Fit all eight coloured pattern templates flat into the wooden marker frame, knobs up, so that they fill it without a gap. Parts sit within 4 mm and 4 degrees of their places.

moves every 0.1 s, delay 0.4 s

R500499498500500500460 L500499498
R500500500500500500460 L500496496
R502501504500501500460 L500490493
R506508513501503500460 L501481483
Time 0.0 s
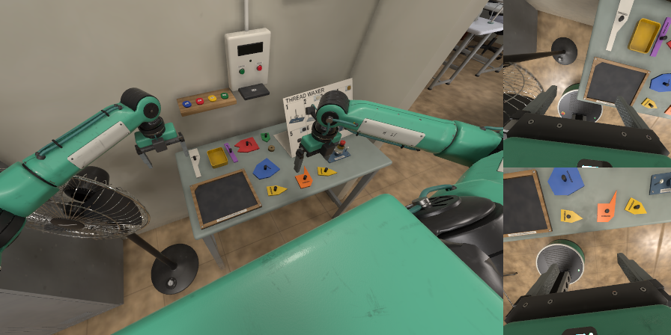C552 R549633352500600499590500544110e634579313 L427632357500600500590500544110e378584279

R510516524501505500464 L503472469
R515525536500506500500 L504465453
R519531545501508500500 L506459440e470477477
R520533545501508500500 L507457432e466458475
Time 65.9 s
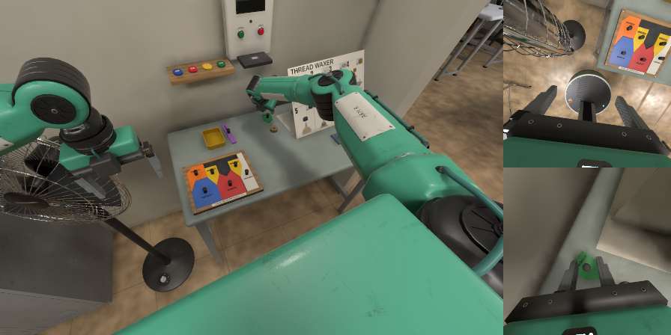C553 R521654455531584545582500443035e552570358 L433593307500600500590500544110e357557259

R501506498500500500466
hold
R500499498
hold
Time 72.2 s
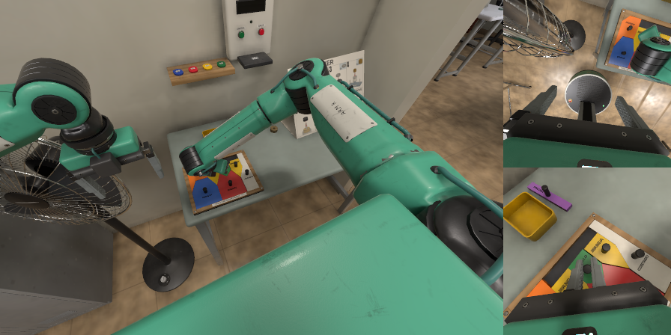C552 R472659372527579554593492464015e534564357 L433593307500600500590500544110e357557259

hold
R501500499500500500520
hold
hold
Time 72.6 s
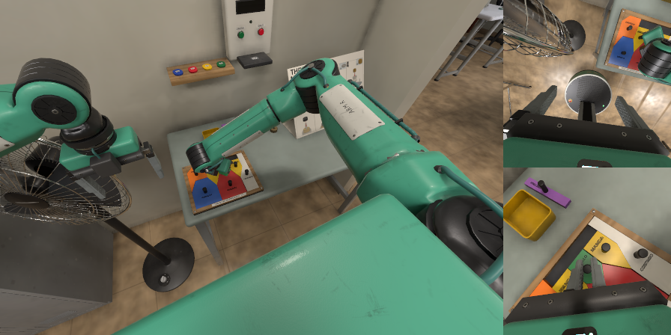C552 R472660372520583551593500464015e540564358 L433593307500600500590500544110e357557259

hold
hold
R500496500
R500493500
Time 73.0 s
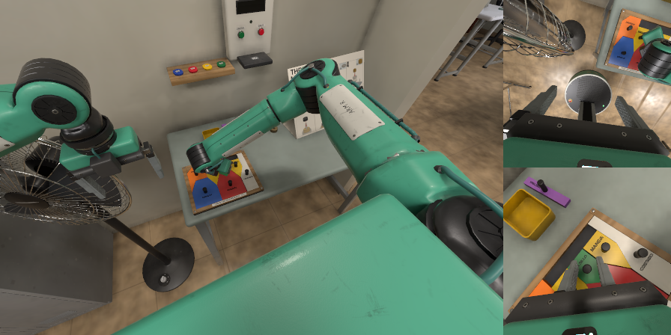C552 R472660372520583551593500464035e540564358 L433593307500600500590500544110e357557259

R501487500
R501483502
R500480510499499500500
R500481520
R501485534498498501500
R501491546497497502500
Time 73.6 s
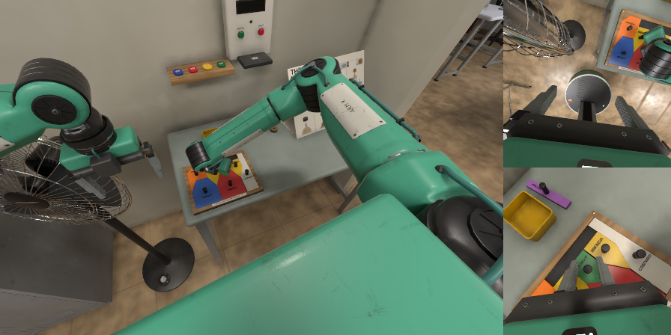C552 R473658372520583551593499464035e540563358 L433593307500600500590500544110e357557259

R501495555497497502500
R500497558497496502500
R501499559497496501500
R501501560497496501500
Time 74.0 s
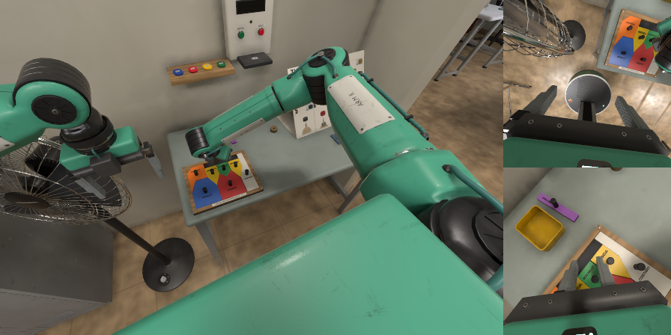C552 R472651380519584550594499466035e544558358 L433593307500600500590500544110e357557260

R500503555497497502500
R500505550498497502500
R501507538499497501500
R501507525499498501500
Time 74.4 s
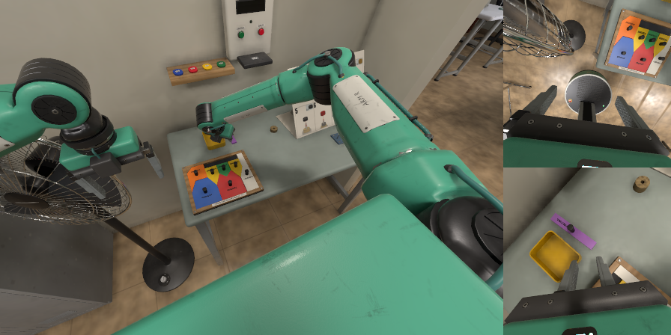C553 R472650404515587546595499470035e546559358 L433593307500600500590500544110e357557259

R500507512
R500505504
hold
hold
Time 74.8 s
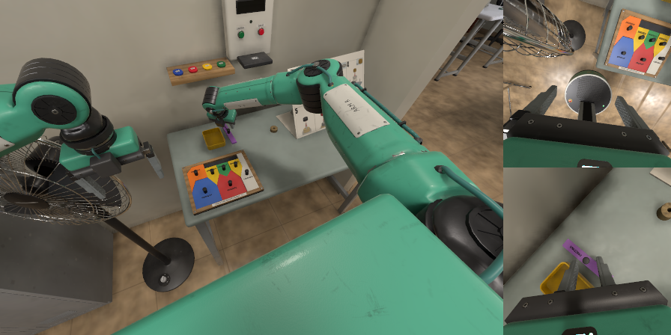C553 R473652425512589543597500474035e540565357 L433593307500600500590500544110e357557259

hold
R501504497
R501509496500499500500
R500513495
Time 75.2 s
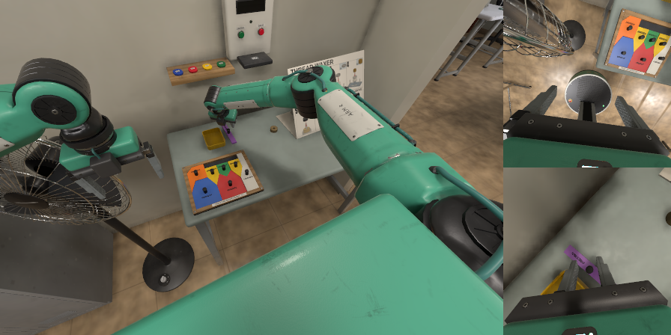C553 R472655429511590543597500475035e538568357 L433593307500600500590500544110e357557259

R500513497
R501512497
R501508499500500500466
hold
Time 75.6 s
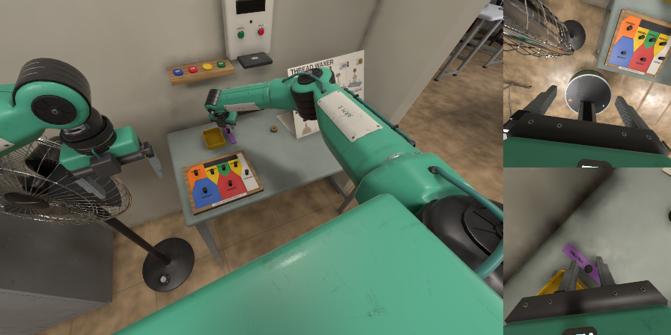C553 R472658428511590543597500476035e538569357 L433593307500600500590500544110e357557259

hold
R501499498
R501498499
R501493499
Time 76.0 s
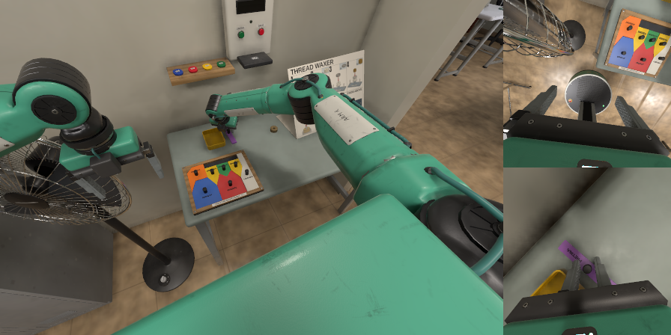C553 R472662427511590542597500476017e537572356 L433593307500600500590500544110e357557259

R501486499
R501477498
R501471497500502500500
R500468492500508500500e497481502
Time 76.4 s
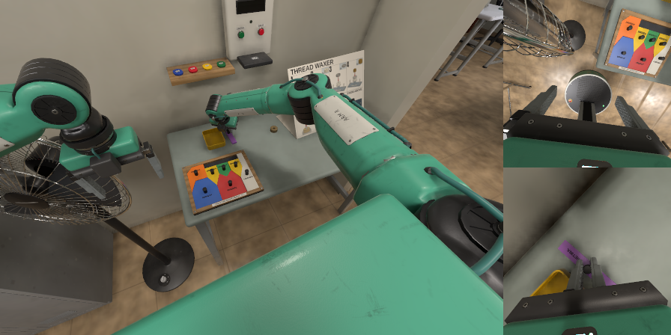C553 R472662427511590542597500476014e537572356 L433593307500600500590500544110e357557259

R500470484499515500500
R499478472498526499500
R499487462497537499500
R499495452497546500500
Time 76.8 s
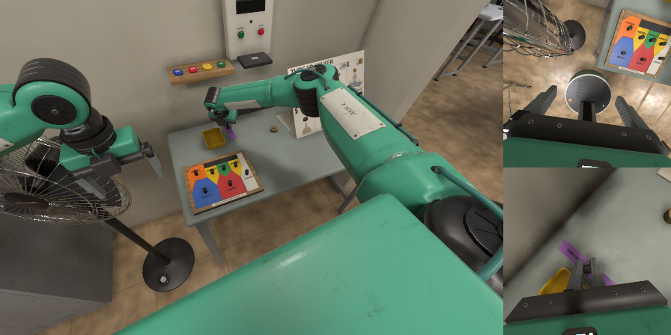C553 R472651426512590542596500471014e539565357 L433593307500600500590500544110e357557259

R499499447497552501500
R497501444496553501500
R496501444496553501500
R496502448497549502500
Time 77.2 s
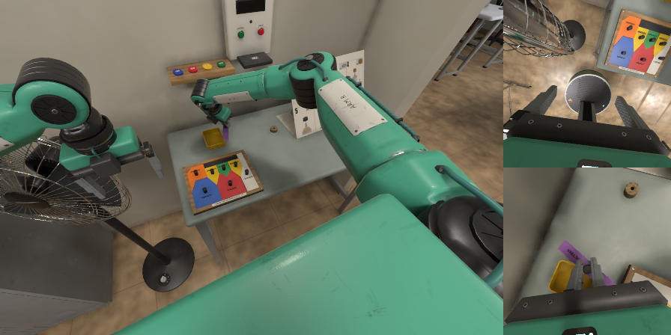C553 R472645415528591532577499436014e536561357 L433593307500600500590500544110e357557259

R496504454498544502500
R497508466498533502500
R497512477498522501500
R499515488499511501500
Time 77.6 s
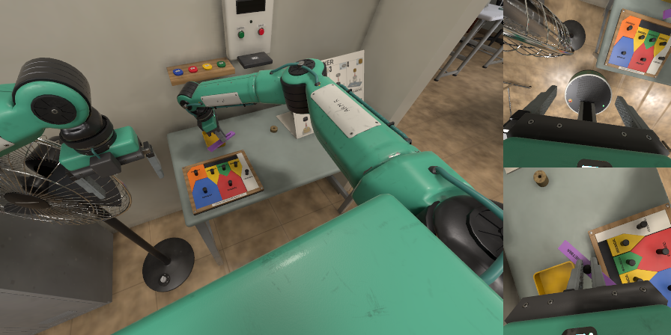C553 R471645393539592502513497401014e531564356 L433593307500600500590500544110e357557259

R500515495500504500500
R501511499
R501508499
hold
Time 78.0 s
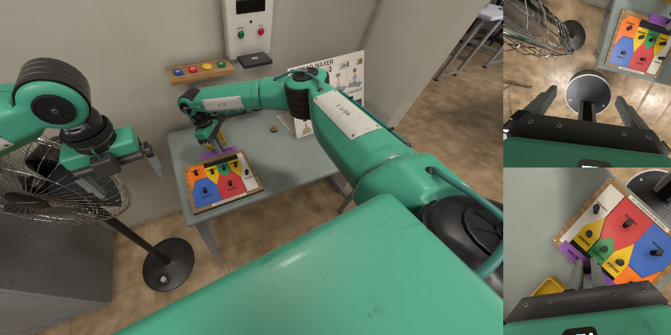C553 R469649380535592484471494404014e533568356 L433593307500600500590500544110e357557259

hold
hold
R501500499
R501503498
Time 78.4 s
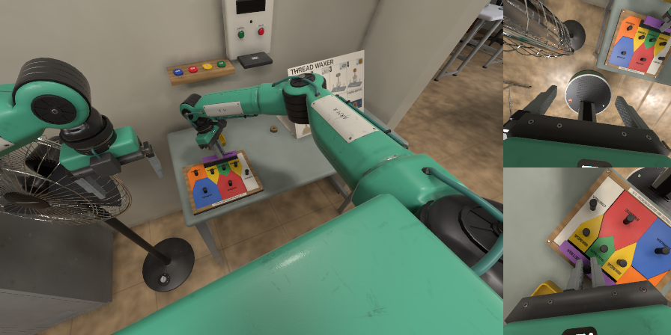C553 R469654380535592484470495405014e533571355 L433593307500600500590500544110e357557259

R502505498499500500500
R501505498
R501504499
R501504499
R501504499
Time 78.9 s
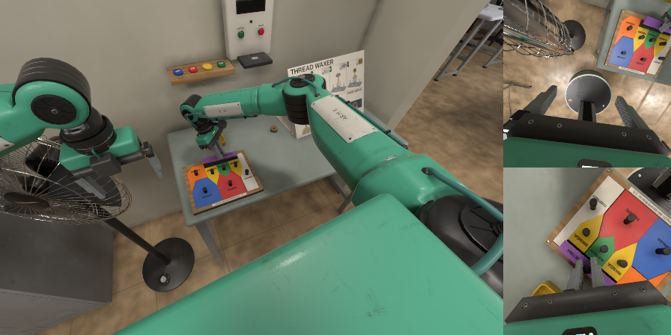C553 R469654380535592484470495405014e533572355 L433593307500600500590500544110e357557259

R501503499
R501501500
R501500502
R501500501
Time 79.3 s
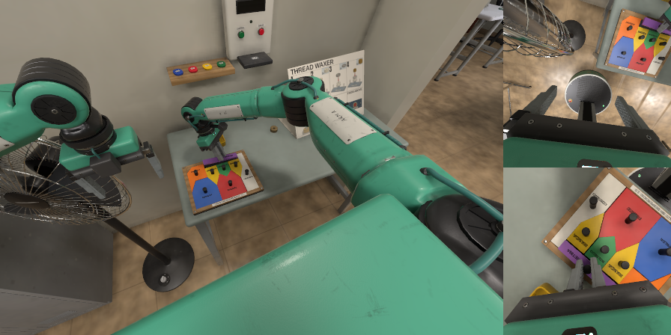C553 R470657379535592483470494405014e532573355 L433593307500600500590500544110e357557259

R501500501
R501501501501500499500
R501502501502500497500
R500502500502500496500
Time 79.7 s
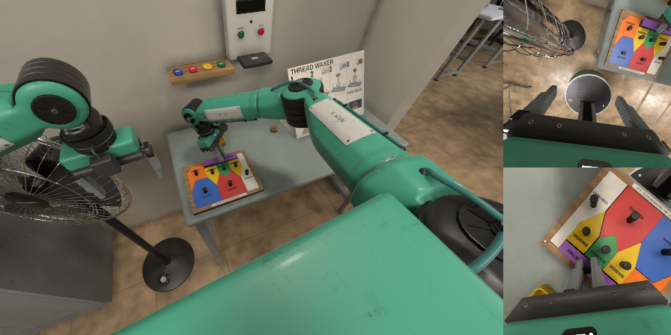C552 R470658380535592483470493405014e532574355 L433593307500600500590500544110e357557259

R500502500502500497500
R500503500502500497500
R500503501503500496500
R500502501
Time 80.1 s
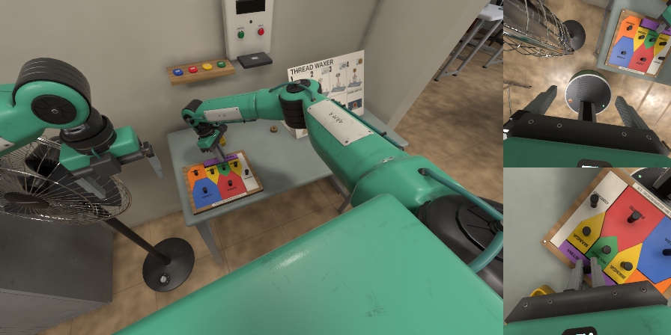C552 R470659380537592483470495405014e530574355 L433593307500600500590500544110e357557260

hold
hold
R501499500500500500500
hold
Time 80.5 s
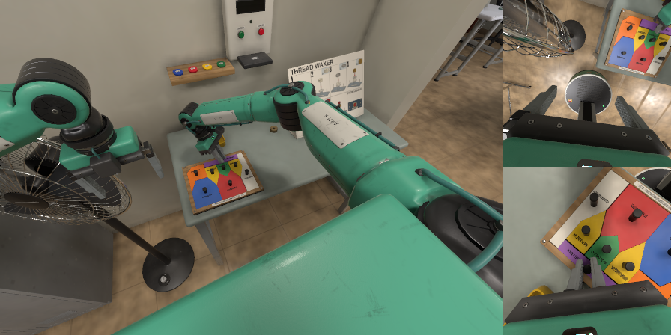C552 R470660380542590486470499405014e527575354 L433593307500600500590500544110e357557260

hold
hold
R501499499
hold
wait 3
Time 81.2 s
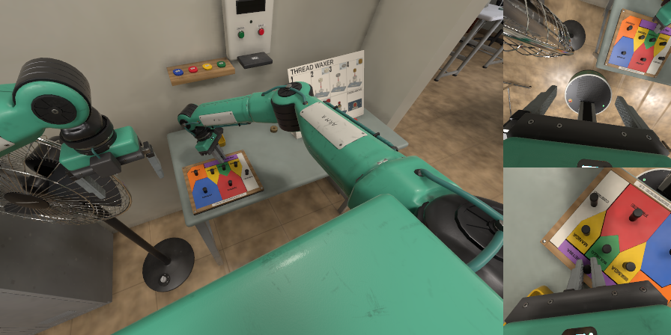C552 R470660380543589486470499405014e526575353 L433593307500600500590500544110e357557260

R501499499500500500520
hold
hold
hold
R500496500
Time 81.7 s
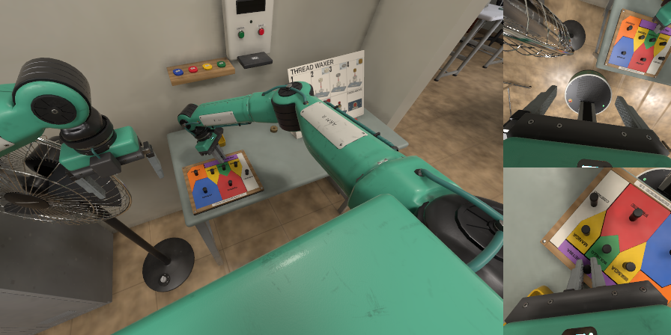C553 R470660380543589486470499405018e527575353 L433593307500600500590500544110e357557259

R500490500
R500480500
R501470499
R501460496501500502540
R501453490502500505540
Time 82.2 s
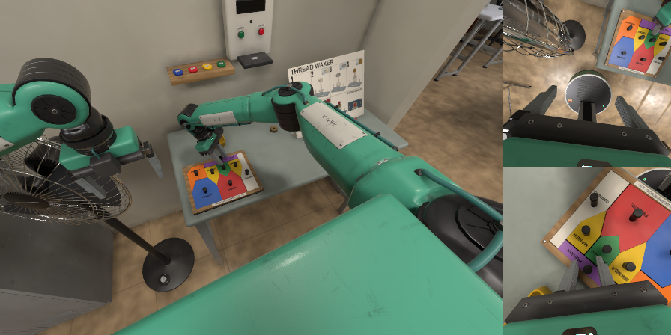C553 R470660380543589486470499405034e527575353 L433593307500600500590500544110e357557259

R501451479504500511540
R501451465506501519523
R502453458507501523500
R502457457506500524500
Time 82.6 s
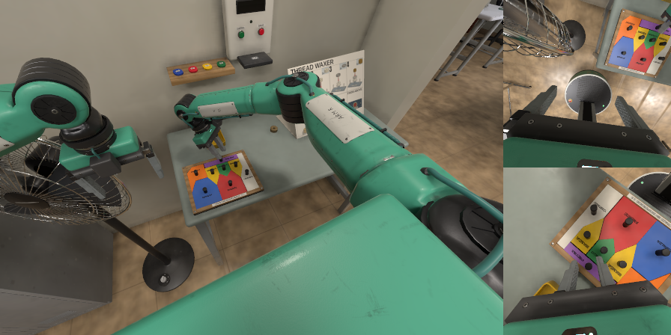C553 R470649379542590487470500405036e530569355 L433593307500600500590500544110e357557259

R500466465505500519500
R499476478503500512500
R499487489501500505500
hold
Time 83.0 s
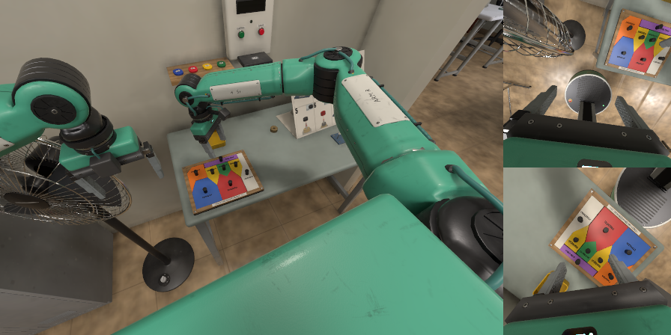C553 R470629367519598495470501405081e551557359 L433593307500600500590500544110e357557259

hold
R501499499
hold
hold
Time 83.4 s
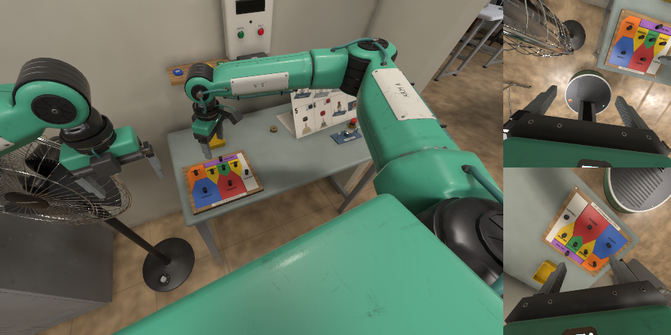C552 R469618358500600500470500405081e562553358 L433593307500600500590500544110e357557260

hold
hold
hold
hold
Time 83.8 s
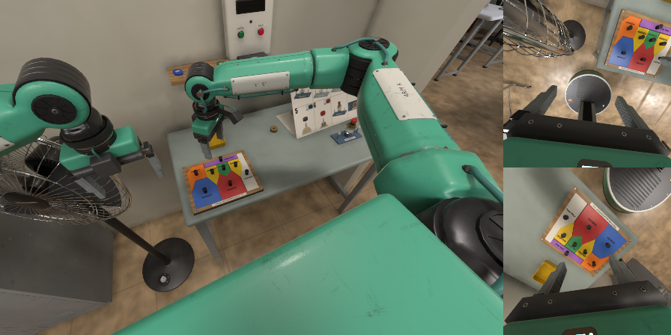C552 R470618357500600500470500405081e563553358 L433593307500600500590500544110e357557259

hold
hold
hold
hold
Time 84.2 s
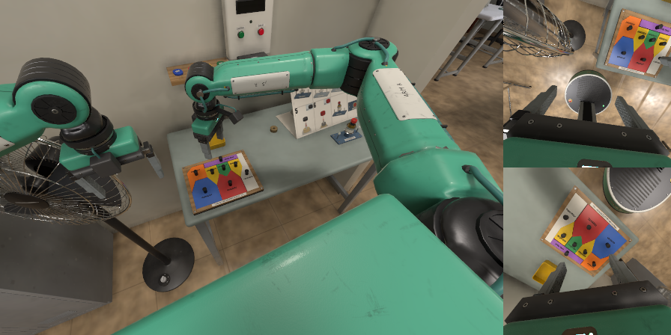C552 R470618357500600500470500405081e563553358 L433593307500600500590500544110e357557259

done
